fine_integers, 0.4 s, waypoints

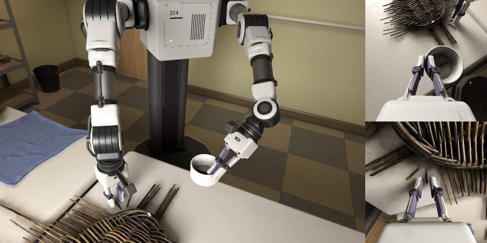R 638 -395 23, -1 0 -100, 38 -92 0, 18. L 715 -127 117, 17 -72 -67, -97 -23 0, 7. Camera 1154 -412 628, -77 31 -56, 35 94 4
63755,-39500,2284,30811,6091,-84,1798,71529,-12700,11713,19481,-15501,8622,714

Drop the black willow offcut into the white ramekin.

63677,-39488,1453,30800,6100,-63,1800,71479,-12682,11796,19484,-15483,8598,0
